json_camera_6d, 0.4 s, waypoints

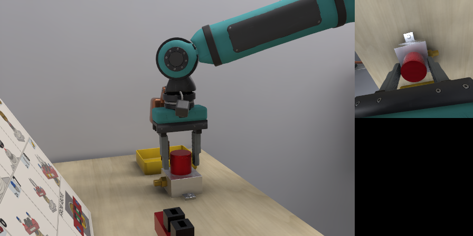R 7 96 749, 3 98 19, -96 8 -28, 58. Camera 301, -2 -98 -19
{"arm": {"position": [0.007, 0.096, 0.749], "rotation": [0.291, 0.174, -0.941, -0.956, 0.080, -0.281], "gripper": 0.058}}

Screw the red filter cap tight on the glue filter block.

{"arm": {"position": [0.007, 0.095, 0.748], "rotation": [0.336, 0.169, -0.926, -0.941, 0.088, -0.326], "gripper": 0.019}}
